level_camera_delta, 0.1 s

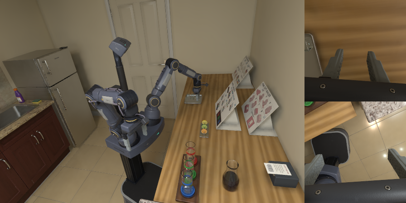R -148 557 653, 0 100 0, -59 0 -81, 110. L 332 862 1525, 2 100 -5, -44 -4 -90, 40. Base. Camera 991, -6 48 88, 99 13 0

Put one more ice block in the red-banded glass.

R500500500 L515510555503490501500 B500500500
